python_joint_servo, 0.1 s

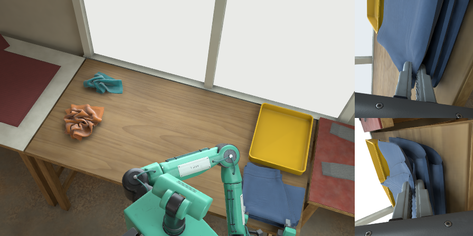R joints 24 61 -50 120 -161 28 -48, 576 -227 49, 76 47 -45, -38 -24 -90, 7. L joints 91 -17 -126 104 56 -114 68, 464 -45 52, 76 47 -44, -37 -22 -90, 7. Torso joints 609. Base. Camera -290 -355 1780, 41 43 -81, 75 -66 3
right.servo_j([0.418, 1.070, -0.875, 2.101, -2.811, 0.482, -0.844])
right.gripper.move(0.007)
left.servo_j([1.587, -0.293, -2.208, 1.811, 0.982, -1.990, 1.182])
left.gripper.move(0.007)
torso.move(0.609)
base.move(0.000, 0.000, 0.000)

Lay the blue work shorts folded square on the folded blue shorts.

right.servo_j([0.388, 1.062, -0.841, 2.102, -2.795, 0.486, -0.875])
right.gripper.move(0.006)
left.servo_j([1.586, -0.295, -2.208, 1.810, 0.983, -1.991, 1.183])
left.gripper.move(0.005)
